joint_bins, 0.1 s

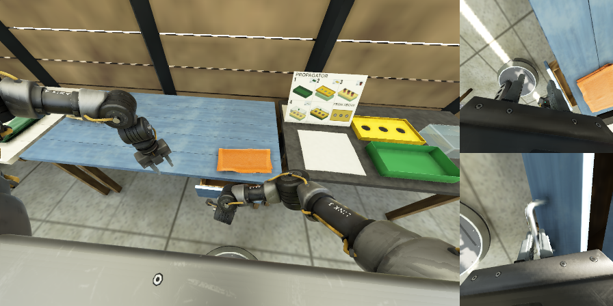R joints 51 -8 -114 73 -55 -62 78, 414 38 707, 50 -2 -86, 86 -2 50, 12. L joints 104 47 -123 119 -61 -1 23, 445 307 972, 0 -9 -100, 70 -71 6, 46. Torso joints 822. Base. Head 5 52. Camera 127 8 1510, 61 5 -79, 9 -100 0

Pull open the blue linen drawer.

125 128 132 130 122 127 131 0 128 128 128 128 128 128 128 107 128 128 128 128 128 128
